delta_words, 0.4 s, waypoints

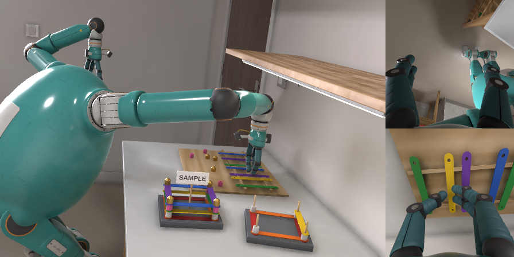R 265 481 1382, 0 100 0, -10 0 100, 8, tips 0 -14 146, 12 12 146, -12 12 147. L -410 302 1837, 0 100 -1, 57 -1 -82, 126, tips 0 75 145, 12 -74 147, -12 -74 147. Base. Camera 537, 3 25 97, 99 -11 0

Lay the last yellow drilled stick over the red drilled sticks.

R left 1 down 1 away 5 ccw 2 open 1t500501499i500500500m500500500 L up 1 tipaway 0 B500500500
